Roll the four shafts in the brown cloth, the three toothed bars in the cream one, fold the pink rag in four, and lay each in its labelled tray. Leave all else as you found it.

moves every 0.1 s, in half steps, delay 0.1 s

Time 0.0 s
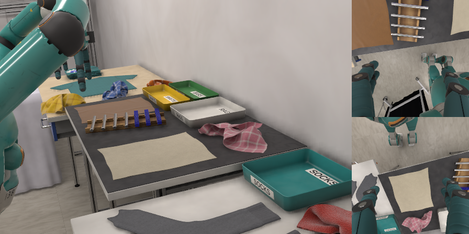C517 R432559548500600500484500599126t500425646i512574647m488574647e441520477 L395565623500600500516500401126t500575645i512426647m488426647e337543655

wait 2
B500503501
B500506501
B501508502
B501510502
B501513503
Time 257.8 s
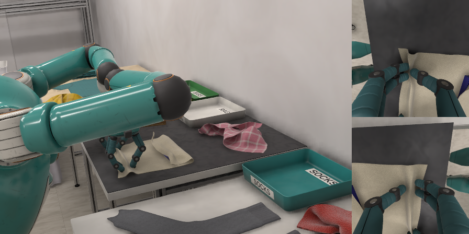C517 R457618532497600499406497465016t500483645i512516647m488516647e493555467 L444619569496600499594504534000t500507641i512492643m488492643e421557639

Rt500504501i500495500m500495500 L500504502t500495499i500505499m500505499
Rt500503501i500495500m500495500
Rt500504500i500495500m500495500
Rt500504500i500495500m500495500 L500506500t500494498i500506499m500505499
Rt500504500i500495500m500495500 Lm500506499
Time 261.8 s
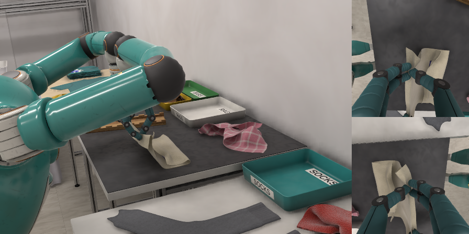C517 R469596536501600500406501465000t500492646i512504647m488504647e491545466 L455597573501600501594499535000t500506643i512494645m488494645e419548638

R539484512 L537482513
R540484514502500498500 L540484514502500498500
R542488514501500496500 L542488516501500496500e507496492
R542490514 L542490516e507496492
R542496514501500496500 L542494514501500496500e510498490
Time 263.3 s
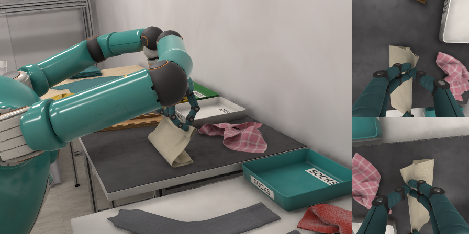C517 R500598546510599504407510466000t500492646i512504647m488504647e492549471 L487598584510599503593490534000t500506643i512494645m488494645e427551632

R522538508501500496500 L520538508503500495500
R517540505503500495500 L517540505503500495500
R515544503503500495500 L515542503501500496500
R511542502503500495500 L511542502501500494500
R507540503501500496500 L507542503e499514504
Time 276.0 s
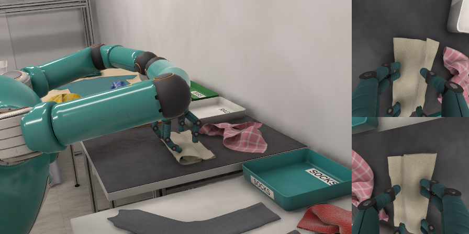C517 R499612550525597509409526467039t500471645i512528647m488528647e493556472 L489613579524597509591474533040t500529645i512472647m488472647e429557632

R502500500t500492500i500510500m500510500 L500500502t500509500i500489500m500492500
R502492500t500489500i500514500m500515500 L500494502t500511500i500485499m500488500
R504488497t500491500i500515500m500515500 L500488502i500485499m500487500
R501488496i500510499m500511500 L498486502i500493500m500490500
R500490492498500502500i500501500m500501500 L496488509498500502500i500501500m500498500
R501492484496502509500i500497500m500496500 L495492515498502509500m500502500
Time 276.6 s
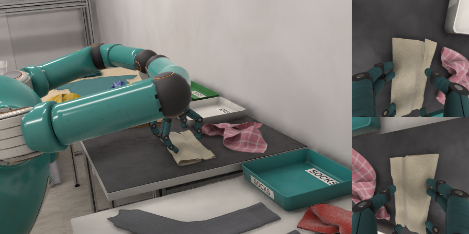C517 R500610549525596509409526467064t500461645i512542647m488543647e493555471 L489611579524597509591474533064t500539645i512458646m488459647e428557632

R501494475495504513500i500496500m500495500 L492496522497504513500i500503500
R499498465495504515500i500497500 L487498527495504515500i500502500
R500498463495504515500 L486498530495502515500
R501498467495502515500 L490498529495502515500m500501500
R501500475495502515500 L492502522497504513500
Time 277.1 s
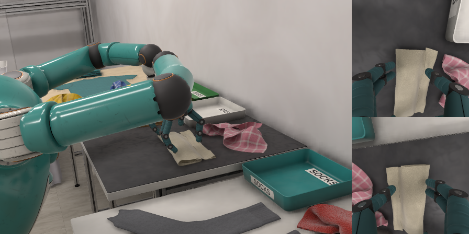C517 R499609542514599504406515469061t500461645i512539647m488539647e493555466 L486610585514599505594486532062t500540645i512461646m488461647e425556635

R503506483497502513500 L495506515497502513500
R504512489496502511500 L496510511496500511500
R505514493496502511500 L500514508496502511500
R503516495496500509500 L499514506498502509500
R504514497497500507500 L498514502497500507500
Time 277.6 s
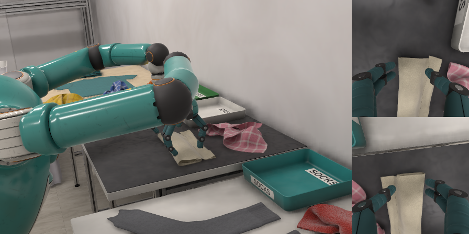C517 R500611538502600501405502470061t500461645i512539647m488539647e494557464 L485612589502600500595497530061t500540645i512461646m488461647e425558636

R502512500499500504500 L500512500499500504500
R500510500 L500512500
R500510500 L500510500
R500510500 L500508500
L500506500
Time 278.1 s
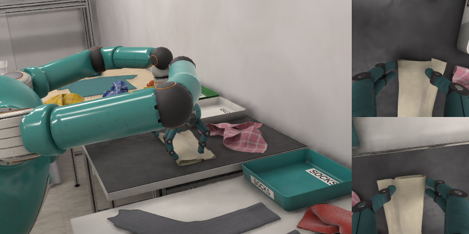C517 R500614537498600500405498470061t500461645i512539647m488539647e494559464 L484615589499600500595501530061t500540645i512461646m488461647e426560635

R500504500
hold
hold
hold
R498502500 L502502500
R498504500 L502506500
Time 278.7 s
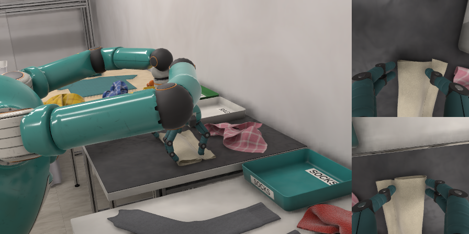C517 R500615537499600500405498470061t500461645i512539647m488539647e494559464 L484616589499600500595501530061t500540645i512461646m488461647e426561635

R498508500 L502510498
R498510500 L500510498
R500508500 L500508498
R500506500 L500506498
hold
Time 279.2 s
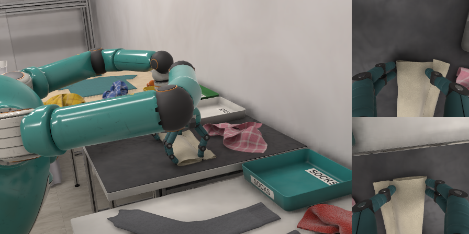C517 R500617537499600499405499470061t500461645i512539647m488539647e494560464 L485618589499600500595501530061t500540645i512461646m488461647e426562635

hold
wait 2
R500502500 L500504500
R500504500
R500506500 L500506500
R500506500
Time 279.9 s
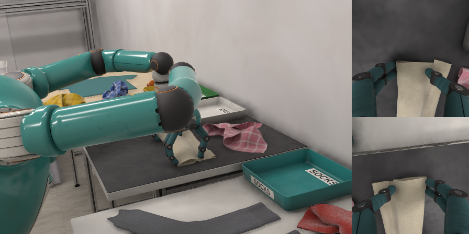C517 R500618537499600500405498470061t500461645i512539647m488539647e494561464 L485619589499600500595501530061t500540645i512461646m488461647e426562635

L500506500
R500506500
hold
Lt500500501
hold
Rm500499500
Rt500505500i500495500m500495500 Lt500495500i500505500m500505500
hold
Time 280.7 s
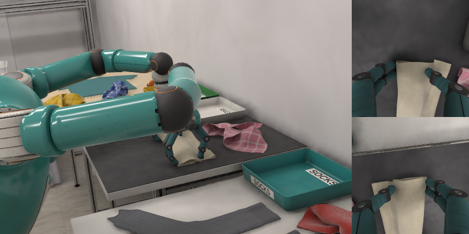C517 R500618537499600500405499470061t500460645i512539647m488539647e494561464 L485619589500600500595500530061t500539646i512461646m488461647e426562635

R500504500i500495500m500495500 Lt500495500i500505500m500505500
Rt500505500i500495500m500495500 Lt500495500i500505500m500505500
Rt500505500i500495500m500495500 L500504500t500495500i500505500m500505500
Rt500505500i500495500m500495500 Lt500495500i500505500m500505500
Rt500505500i500495500m500495500 Lt500495500i500505500m500505500
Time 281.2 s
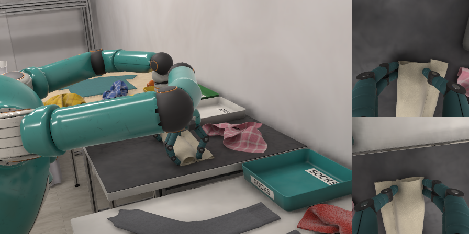C517 R500618538499600500405499470048t500466645i512532647m488532647e494561464 L485619589500600500595500530048t500533645i512469646m488468647e426562635

R500506500t500505500i500495500m500495500 Lt500495500i500505500m500505500
Ri500495500m500495500 Lt500495500i500505500m500505500
Rt500504500i500495500m500495500 L498506500t500495500i500505500m500505500
R500504500t500504500i500495500m500495500 Lt500495500i500504500m500505500
Rt500504500i500495500m500495500 Lt500495500i500504500m500505500
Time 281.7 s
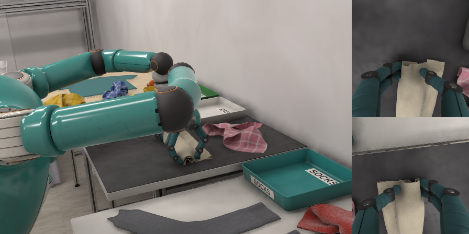C517 R500618538499600500405499470036t500472645i512525647m488525647e494561464 L485619589500600500595500530035t500528645i512476646m488475647e426562635

Rt500504500i500495500m500494500 Lt500495500i500504500m500505500
R500506498t500504501i500495500m500494500 Lt500495500i500504500m500506500
Rt500504501i500495500m500494500 L500504502t500495500i500504500m500506500
Rt500504500i500495500m500494500 Lt500495500i500504500m500506500
R500506500t500505500i500495500m500494500 Lt500496500i500504500m500506499
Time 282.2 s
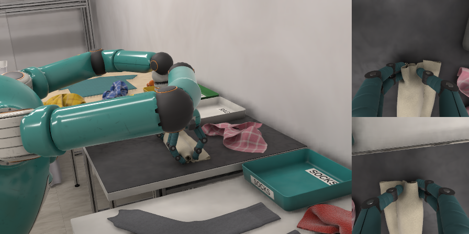C517 R500618538499600500405499470023t500477646i512517647m488517647e494561464 L485619589500600500595500530022t500521645i512482646m488482647e426562635

Rt500505500i500495500m500494500 L498506500t500496500i500504500m500506499
Rt500505500i500494500m500494500 Lt500496500i500504500m500506499
R500504498t500505500i500494500m500493499 Lt500496500i500505500m500505500
Rt500505500i500494500m500493499 Lt500496500m500505500
Rt500505500i500494500m500493499 Lt500496500i500505500m500505500
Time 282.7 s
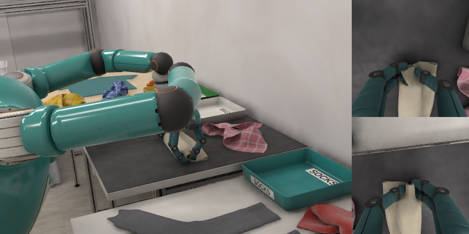C517 R500618538499600500405499470009t500483646i512509647m488510647e494561464 L485619589500600500595500530011t500516645i512488646m488488647e426562635

R500506500t500505500i500494500m500494500 Lt500496500i500505500m500506499
Rt500505500i500494500m500494500 L500504502t500496500i500505500m500506499
Rt500501499i500494499m500493499 Lt500495500i500505500m500506499
R500506498t500507498i500495498m500493497 L498506500t500495500i500505500m500506500
Rt500516493i500489494m500486493 Lt500499500i500505500m500506500
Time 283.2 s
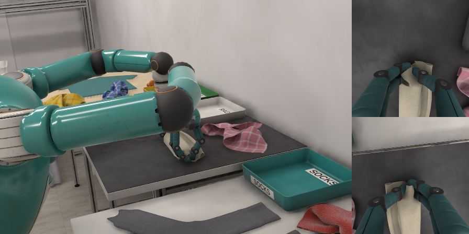C517 R500618538499600500405499470001t500485646i512502647m488506648e494561464 L485619589500600500595500530001t500512646i512494647m488492647e426562635

R502504500t500524488i500484491m500481490 L498506502t500501500i500505500m500507499
Rt500525487i500483490m500480489 Lt500493497i500504498m500506497
R502504498t500523488i500484491 L500506502t500483493i500510495m500513494
R502506498 Lt500476488i500515491m500518490
Lt500475487i500516491m500520489
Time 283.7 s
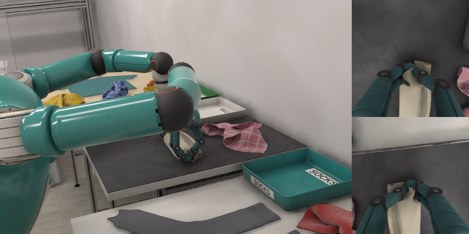C517 R499618538499600500405499470000t500489645i512499645m488505647e494561464 L485619589500600499596501530000t500510645i512499646m488494648e426562635

hold
Lt500477487
hold
hold
hold
hold
L499506504
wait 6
R502506498
hold
hold
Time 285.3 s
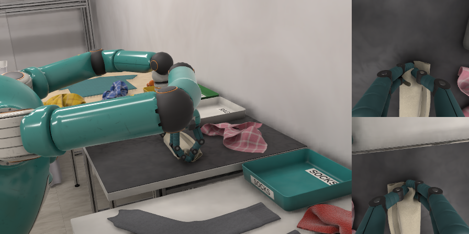C517 R499618538499600500405499470000t500489645i512499645m488505647e494561464 L485619589500600499596501530000t500509645i512499646m488495647e426562635

hold
hold
hold
hold
R502504498
hold
R502506498
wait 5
R502500500 L500500502
R502496500 L500496502
R502490500 L500490502
R500484500 L500484500
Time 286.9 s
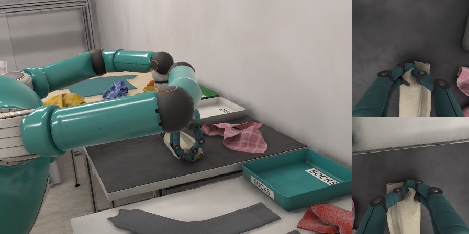C517 R500617538499600500405499470000t500489645i512499645m488505647e494561464 L485618589499600499595501530000t500509645i512499646m488495647e426562635

R500480500 L500480500
R500482500 L500480500
R500482500 L502482500
R500480500 L502482500
R500480502 L500480498
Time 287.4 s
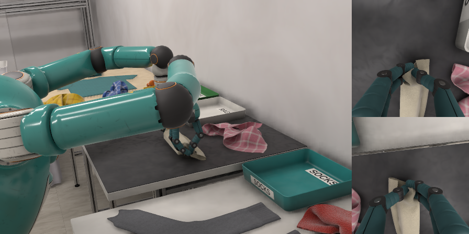C517 R499612538499600500405498470000t500490645i512499645m488505647e494559465 L485613589499600500595501530000t500509645i512499646m488495647e427560635

R500482502 L500480500
R500482500 L500482500
R500482500 L500482500
R500482500 L500482498
R500482500 L500482500
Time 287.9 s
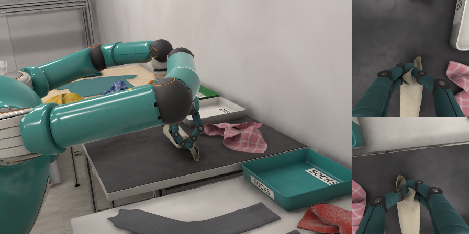C517 R500607538498600500405498470000t500490645i512499645m488505647e494557465 L485608588499600500595501530000t500509645i512499646m488495647e427558634

R500486500 L500486500
R500490500 L500490500
hold
hold
hold
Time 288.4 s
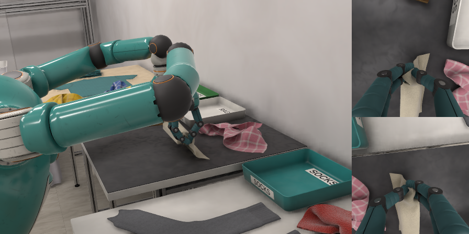C517 R500605538499600500405499470000t500490645i512499645m488505647e493555465 L485605588499600500595501530000t500509645i512499646m488495647e427557634

R500492502500500498500 L500494500
R502484502 L500484500502498498500
R504474501501498496500 L500476500501496496500
R504470501503498493500 L500472500501496496500
R507470503503498493500 L502470502503498495500
R509470504501498496500 L502470502503498493500
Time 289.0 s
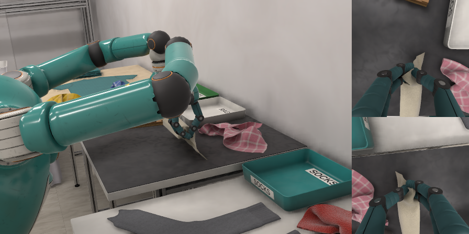C517 R500600538502600500405502469000t500490645i512499645m488505647e493553466 L485601588501600500595499532000t500509645i512499646m488495647e426555634

R509470504501496494500 L502470502503496493500
R507470505503496493500e496478499 L502470502503496493500e493476497
R509470502503498493500 L502470502503498493500
R513472501503498493500 L504470501503498493500
R513472505502496491500 L507472503503496493500
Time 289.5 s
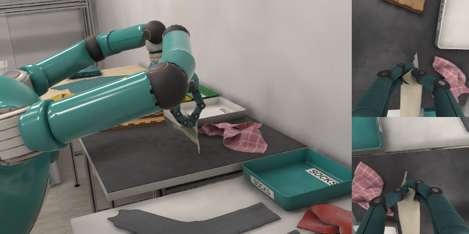C517 R503592539507600502406508466000t500490645i512499645m488505647e492548466 L486593589507600503594492534000t500509645i512499646m488495647e425550633

R513474505502498491500 L509474502501496494500
R509478504503498493500 L506478501501498494500
R507486503 L504486501501498496500
L502494502
R502498500
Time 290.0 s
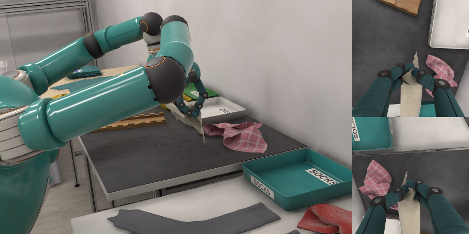C517 R506586541513599505408514464000t500490645i512499645m488505647e491546467 L488587589512599505592487536000t500509645i512499646m488495647e425547633

hold
hold
hold
hold
hold
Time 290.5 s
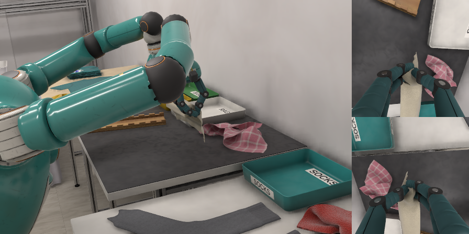C517 R506586541513599505408514464000t500490645i512499645m488505647e491546467 L488587589512599505592487536000t500509645i512499646m488495647e425547633

hold
B500501500
B500502500
B500504500
B501505500
B501507500
B501508500
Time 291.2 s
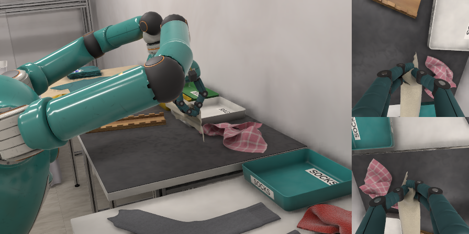C517 R506586542513599505408514464000t500490645i512499645m488505647e491546468 L487587591512599505592487536000t500509645i512499646m488495647e424547634

B501509500
L498498500 B501510500
B501510500
B501510500
B501510500
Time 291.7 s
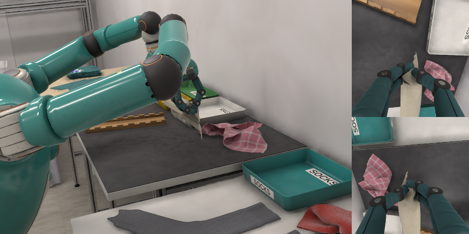C517 R504586547513599505408514464000t500490645i512499645m488505647e490546473 L486587596512599505592487536000t500509645i512499646m488495647e423547639

B501510500
B501509500
B501509500
R500500500 B501508500
B501506499
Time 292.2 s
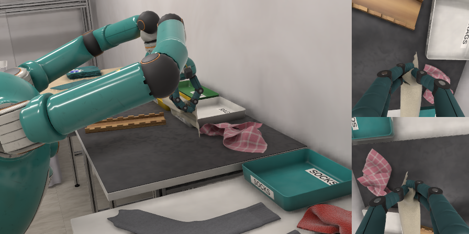C517 R503586552513599505408514464000t500490645i512499645m488505647e488546478 L485587601512599505592487536000t500509645i512499646m488495647e422547644

B501504500
B500503500
hold
B500501500
B500502500
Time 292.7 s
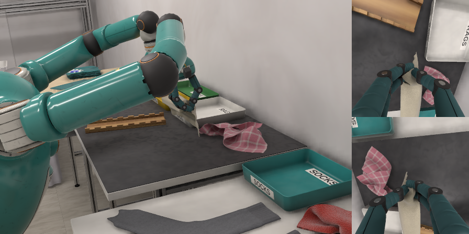C517 R502586554513599505408514464000t500490645i512499645m488505647e488546480 L484587603512599505592487536000t500509645i512499646m488495647e421547646

B500503500
B501505500
B501507500
B501508500
B501508500
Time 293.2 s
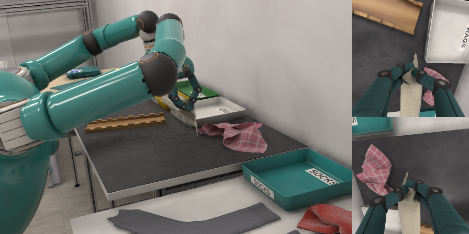C517 R502586556513599505408514464000t500490645i512499645m488505647e487546482 L484587605512599505592487536000t500509645i512499646m488495647e421547648

B501509500
B501510500
B501510500
B501510500
B501510500
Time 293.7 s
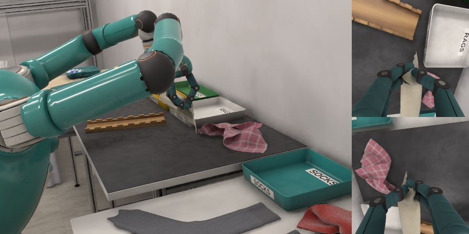C517 R500586561513599505408514464000t500490645i512499645m488505647e486546487 L482587610512599505592487536000t500509645i512499646m488495647e419547653

B501510499
B501509499
B501508500
B501506501
B501505500
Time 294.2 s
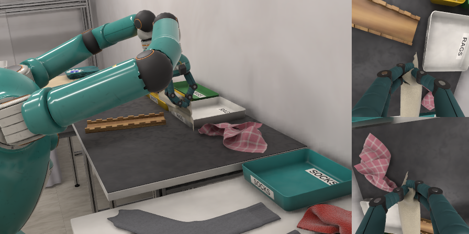C517 R499586566513599505407514465000t500490645i512499645m488505647e484546491 L481587615512599505592487536000t500509645i512499646m488495647e418547658

hold
B500501500
B500501500
B500502500
B500503500
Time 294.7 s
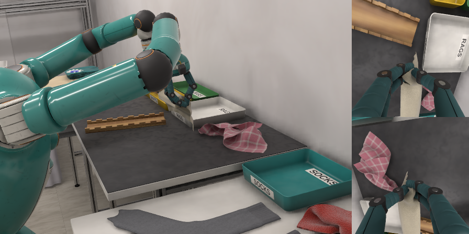C517 R499586567513599505407514465000t500490645i512499645m488505647e484546493 L481587615512599505592487536000t500509645i512499646m488495647e418547659

B500505500
B501507500
B501508500
B501509500
B501509500
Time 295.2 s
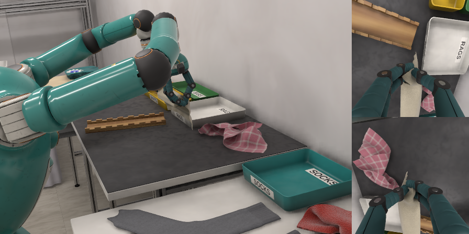C517 R498586570513599505407514465000t500490645i512499645m488505647e483546496 L480587619512599505592487536000t500509645i512499646m488495647e417547662

B501510500
B501510500
B501510500
B501510500
B501509500
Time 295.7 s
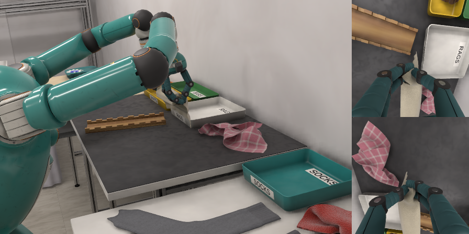C517 R497586575513599505407514465000t500490645i512499645m488505647e482546501 L479587624512599505592487536000t500509645i512499646m488495647e415547667

B501508500
B501508500
B501507500
B501505500
hold
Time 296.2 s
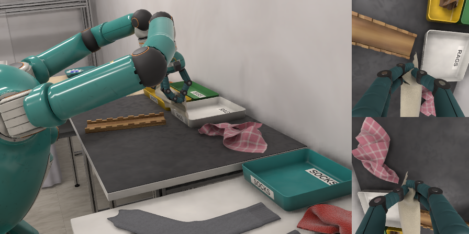C517 R495586579513599505407514465000t500490645i512499645m488505647e481546505 L477587628512599505592487536000t500509645i512499646m488495647e414547671

B500501499
hold
B500502500
B500504501
B500505500
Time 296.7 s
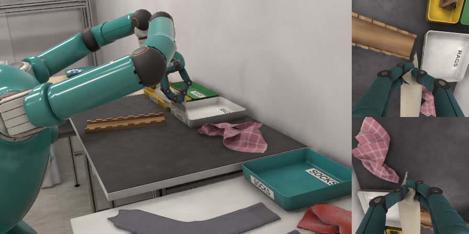C517 R495586580513599505407514465000t500490645i512499645m488505647e480546506 L477587629512599505592487536000t500509645i512499646m488495647e414547672

B501506500
B501508500
B501509500
B501510500
B501510500
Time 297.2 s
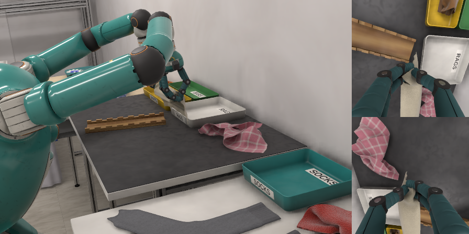C517 R494586584513599505407514465000t500490645i512499645m488505647e479546509 L476587633512599505592487536000t500509645i512499646m488495647e413547676

B501510500
B501510500
B501510500
B501510500
B501509500
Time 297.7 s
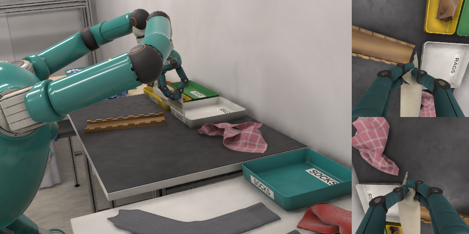C517 R493586589513599505407514465000t500490645i512499645m488505647e478546515 L475587638512599505592487536000t500509645i512499646m488495647e412547681

B501508499
B501506499
B501505500
B500504501
hold
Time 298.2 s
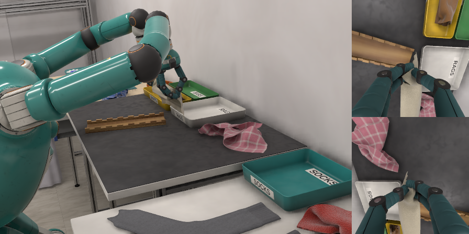C517 R492586593513599505407514465000t500490645i512499645m488505647e477546518 L474587641512599505592487536000t500509645i512499646m488495647e411547685

hold
B501501499
B501503499
B501505500
B500506501
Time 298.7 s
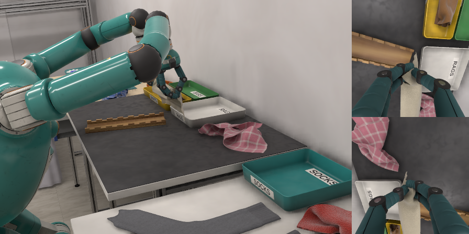C517 R492586593513599505407514465000t500490645i512499645m488505647e477546519 L474587642512599505592487536000t500509645i512499646m488495647e411547686

B500507500
B501508500
B501509500
B501510500
B501511500
